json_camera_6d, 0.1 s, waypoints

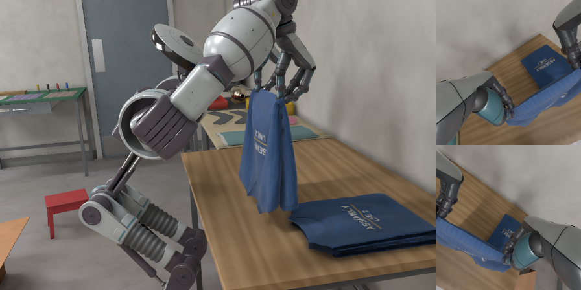R 189 -138 1181, -29 94 20, 94 23 27, 0, tips 22 45 154, 30 62 155, 9 62 155. L 144 -187 1379, -30 93 20, -93 -24 -27, 0, tips 22 -47 153, 30 -64 155, 7 -62 153. Base. Camera 608, -5 -96 -28
{"right": {"position": [0.189, -0.138, 1.181], "rotation": [-0.204, -0.266, 0.942, 0.935, 0.232, 0.268], "gripper": 0.000, "thumb": [0.022, 0.045, 0.154], "index": [0.030, 0.062, 0.155], "middle": [0.009, 0.062, 0.155]}, "left": {"position": [0.144, -0.187, 1.379], "rotation": [0.208, 0.266, -0.941, -0.931, -0.242, -0.274], "gripper": 0.000, "thumb": [0.022, -0.047, 0.153], "index": [0.030, -0.064, 0.155], "middle": [0.007, -0.062, 0.153]}, "base": [0.000, 0.000, 0.000]}

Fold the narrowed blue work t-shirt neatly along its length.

{"right": {"position": [0.206, -0.164, 1.258], "rotation": [-0.202, -0.267, 0.942, 0.938, 0.224, 0.264], "gripper": 0.000, "thumb": [0.026, 0.085, 0.136], "index": [0.028, 0.036, 0.142], "middle": [0.007, 0.050, 0.148]}, "left": {"position": [0.161, -0.212, 1.455], "rotation": [0.204, 0.271, -0.941, -0.933, -0.237, -0.271], "gripper": 0.000, "thumb": [0.026, -0.082, 0.137], "index": [0.028, -0.040, 0.143], "middle": [0.007, -0.054, 0.148]}, "base": [0.000, 0.000, 0.001]}
